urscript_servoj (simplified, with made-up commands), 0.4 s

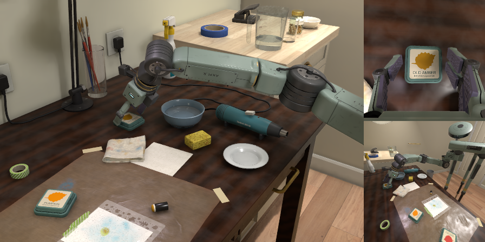R joints -40 104 -89 49 -105 76 37, 599 705 34, 40 39 -83, 80 -60 10, 77. Torso joints 427. Camera -403 575 554, 88 -2 -48, -2 -100 1
servoj([-0.7056, 1.8072, -1.5494, 0.8570, -1.8328, 1.3232, 0.6392])
rq_move(92)
set_torso([0.427])

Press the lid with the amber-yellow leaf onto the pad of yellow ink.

servoj([-0.7199, 1.8351, -1.5369, 0.8236, -1.8170, 1.3476, 0.6127])
